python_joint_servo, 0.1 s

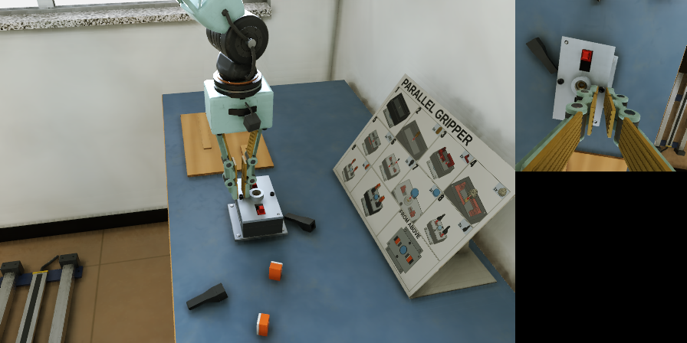R joints -18 37 105 0 38 106, 745 235 98, 0 0 -100, -100 -5 0, 13. Torso joints 22. Camera 629 -513 710, 16 78 -60, 98 -20 1
arm.servo_j([-0.319, 0.651, 1.830, -0.006, 0.664, 1.848])
arm.gripper.move(0.013)
torso.move(0.022)

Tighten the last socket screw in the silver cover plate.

arm.servo_j([-0.320, 0.646, 1.838, -0.007, 0.659, 1.535])
